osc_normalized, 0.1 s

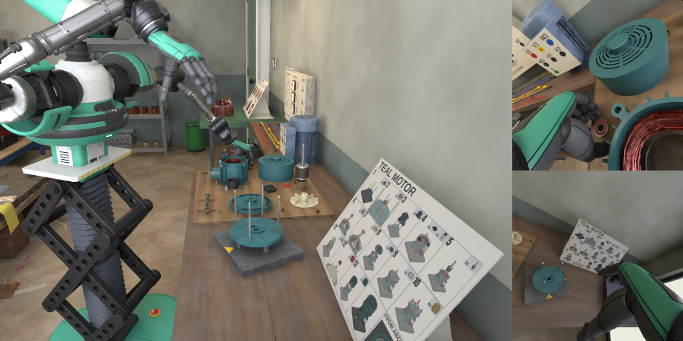R 461 -212 426, 0 0 -100, 100 0 0, 96, tips 15 -12 123, 21 106 124, 4 106 125, -13 107 122, -28 104 102. L 395 444 28, 0 -1 -100, -70 -72 1, 46, tips 15 -16 124, 21 -78 126, 4 -77 125, -12 -78 122, -28 -80 109. Base. Camera 782 -908 539, -22 91 -35, 97 24 0

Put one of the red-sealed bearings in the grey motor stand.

[0.000, 0.000, 0.000, 0.000, 0.000, 0.000, -1.00, 0.000, 0.000, 0.000, 0.000, 0.000, 0.000, 0.000, 0.000, 0.000, 0.000, 0.000, 0.000, 0.000, 0.000, 0.000, 0.001, 0.000, -0.004, 0.000, 0.000, 0.000, 0.10, -0.001, -0.019, 0.000, 0.000, 0.021, 0.000, 0.000, 0.019, 0.000, 0.000, 0.015, 0.000, 0.000, 0.016, 0.000, 0.000, 0.000, 0.000]
